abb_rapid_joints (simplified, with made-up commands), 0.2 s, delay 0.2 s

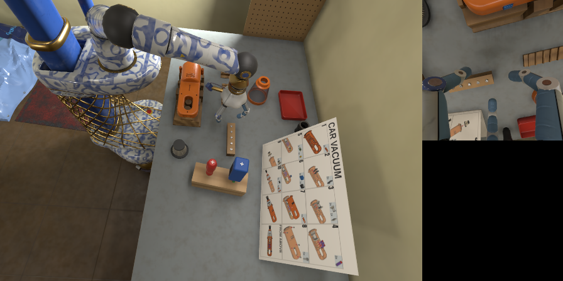R joints 60 55 60 81 -47 73 -43, 538 -235 878, -3 3 -100, 69 73 0, 73, tips 0 -51 147, 34 20 142, -38 21 145. Torso joints 471. Base. Camera 433 -708 1582, 6 44 -90, 100 4 8
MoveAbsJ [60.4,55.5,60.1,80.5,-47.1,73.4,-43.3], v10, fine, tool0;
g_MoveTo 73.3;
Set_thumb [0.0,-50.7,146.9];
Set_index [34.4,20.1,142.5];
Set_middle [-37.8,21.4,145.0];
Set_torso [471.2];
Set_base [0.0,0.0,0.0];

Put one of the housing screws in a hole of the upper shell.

MoveAbsJ [56.7,59.9,55.5,76.1,-50.4,69.0,-40.8], v100, fine, tool0;
g_MoveTo 40.1;
Set_thumb [0.0,-33.3,134.2];
Set_index [18.7,11.2,132.4];
Set_middle [-21.2,12.3,132.5];
Set_base [0.1,0.2,0.0];
